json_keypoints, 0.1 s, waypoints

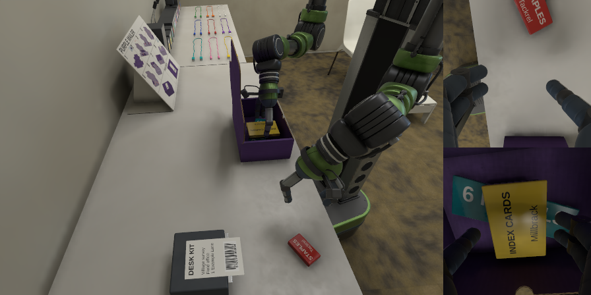R 436 62 58, 4 -1 -100, -27 -96 0, 87, tips 0 -53 145, 12 52 147, -12 52 147. L 490 392 87, 0 0 -100, 94 -34 0, 69, tips 0 44 145, 12 -42 146, -12 -42 146. Base. Camera 778 649 571, -22 -70 -68, -94 34 -3
{"right": {"points": [430.8, 63.1, 178.2, 450.3, 113.7, 58.4, 421.7, 10.3, 58.1], "thumb": [0.0, -52.7, 145.4], "index": [11.5, 51.6, 146.8], "middle": [-11.5, 51.9, 147.1]}, "left": {"points": [490.4, 391.8, 206.9, 531.8, 376.3, 86.9, 448.5, 406.8, 87.0], "thumb": [0.0, 43.6, 145.2], "index": [11.5, -42.4, 146.3], "middle": [-11.5, -42.1, 146.4]}, "base": [0.0, 0.0, 0.000]}

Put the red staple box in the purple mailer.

{"right": {"points": [427.7, 61.0, 205.9, 447.6, 112.0, 86.2, 418.4, 7.5, 85.9], "thumb": [0.0, -53.9, 145.4], "index": [11.5, 52.6, 146.7], "middle": [-11.5, 52.6, 147.0]}, "left": {"points": [498.5, 407.4, 208.8, 541.3, 395.6, 88.7, 454.9, 418.8, 88.9], "thumb": [0.0, 43.9, 145.2], "index": [11.5, -42.9, 146.2], "middle": [-11.5, -42.0, 146.3]}, "base": [0.1, -0.2, 0.000]}
